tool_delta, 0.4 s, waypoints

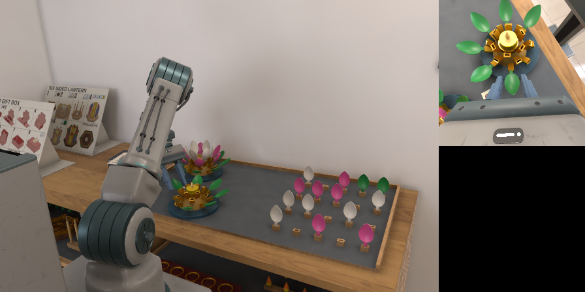R -162 516 1112, 32 85 -43, -79 -2 -61, 39. Base. Camera 568, -2 33 94, 100 5 0

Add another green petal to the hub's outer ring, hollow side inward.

R500500476 B500500500
